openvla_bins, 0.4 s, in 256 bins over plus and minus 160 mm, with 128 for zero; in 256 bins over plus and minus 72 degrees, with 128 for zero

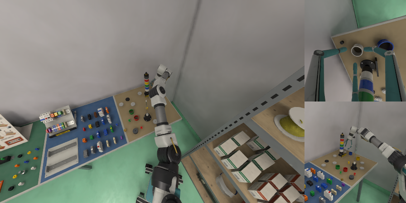R 36 -197 1236, -20 40 90, -34 83 -44, 64, tips 0 -39 200, 33 19 199, -34 19 199. Base. Head -74 53. Camera 947, 0 -60 -80

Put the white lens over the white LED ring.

125 128 131 129 128 128 95 128 128 128 128 128 128 128 128 128 128 128 128 128 128
